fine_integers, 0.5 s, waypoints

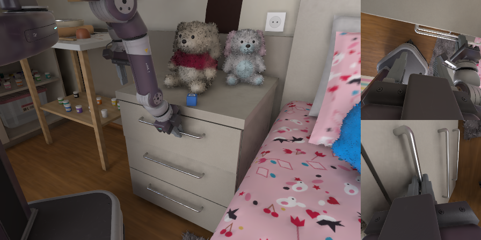R 485 95 534, 46 33 -82, -58 -58 -56, 10. L 333 179 720, 9 10 -99, 71 -70 0, 58. Camera 323 -654 968, 20 87 -45, 97 -23 -2
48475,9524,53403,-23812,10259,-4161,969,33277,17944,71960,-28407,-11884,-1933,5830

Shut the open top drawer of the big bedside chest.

49238,10189,53403,-23831,10239,-4163,31,33233,17933,72018,-28420,-11748,-1889,5830
